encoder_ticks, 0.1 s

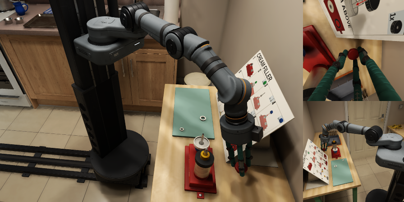R joints -26 40 83 30 -10 58 -1, 798 -53 935, 31 -1 -95, 48 86 16, 40. Torso joints 893. Base. Camera 863 -567 1615, -51 55 -66, 75 66 -2
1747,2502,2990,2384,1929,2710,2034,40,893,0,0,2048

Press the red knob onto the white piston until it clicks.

1688,2591,2934,2433,1931,2720,2014,31,893,0,0,2048
